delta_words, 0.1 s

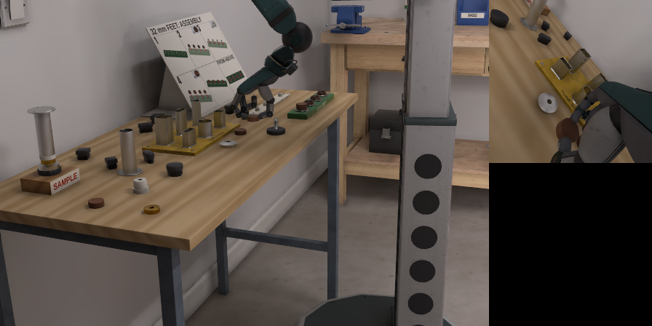R 6 447 1680, 0 100 0, -99 0 13, 16, tips 18 25 107, 18 67 108, 7 45 63. Base. Camera 504, -1 32 95, 100 4 0

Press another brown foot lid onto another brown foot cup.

R right 22 down 1 away 41 cw 9 close 15t500504498i501493497m500500500
